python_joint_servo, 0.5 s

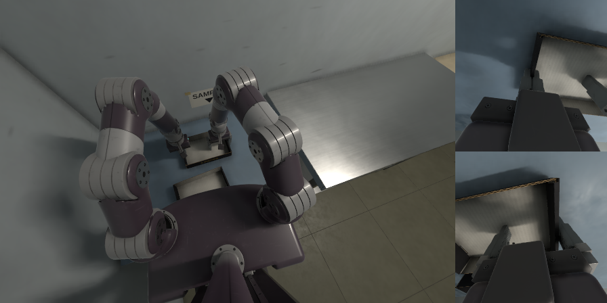R joints -17 42 27 91 3 19 9, 433 -73 13, 0 2 -100, 9 -100 -2, 93. L joints -11 38 25 101 0 17 16, 417 116 34, 0 0 -100, 8 -100 0, 6. Torso joints 735. Base. Camera -2 -15 772, 45 -11 -89, -23 -97 0
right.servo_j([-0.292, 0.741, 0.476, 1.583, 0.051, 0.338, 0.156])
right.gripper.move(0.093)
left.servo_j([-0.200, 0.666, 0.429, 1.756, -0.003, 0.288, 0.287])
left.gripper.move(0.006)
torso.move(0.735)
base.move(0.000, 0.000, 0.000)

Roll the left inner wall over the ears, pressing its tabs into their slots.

right.servo_j([-0.285, 0.754, 0.481, 1.576, 0.080, 0.331, 0.122])
right.gripper.move(0.094)
left.servo_j([-0.200, 0.696, 0.442, 1.741, -0.002, 0.261, 0.280])
torso.move(0.733)
